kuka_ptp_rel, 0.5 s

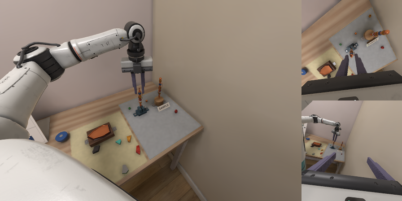R joints -5 71 82 120 -49 94 -17, 279 -335 488, 67 66 -34, 74 -62 26, 128. L joints 91 49 -81 86 -90 100 72, 515 298 174, 0 0 -100, 56 -83 0, 25. Torso joints 347. Base. Head 28 43. Camera 144 39 520, 65 34 -68, 46 -89 0

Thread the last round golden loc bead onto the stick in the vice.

L: PTP_REL {A1 1.27, A2 -1.57, A3 -0.13, A4 -3.74, A5 -3.06, A6 -0.94, A7 -8.82}
L: GRIP(30.0)
